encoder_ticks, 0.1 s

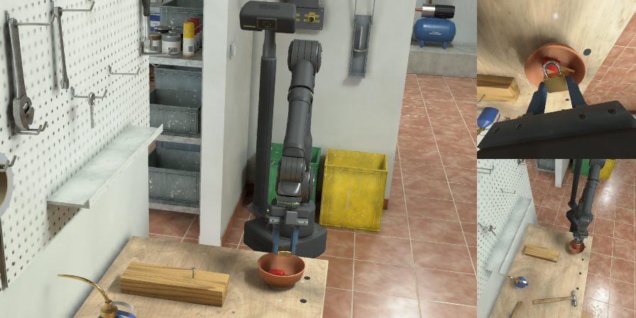R joints 43 4 121 -1 37 -19, 296 -260 976, 23 -22 -95, 42 90 -11, 39. Camera 1522 -1299 1862, -76 54 -36, 57 82 4
2538,2092,3426,2041,2464,1833,39

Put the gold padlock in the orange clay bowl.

2539,2093,3429,2043,2460,1832,0
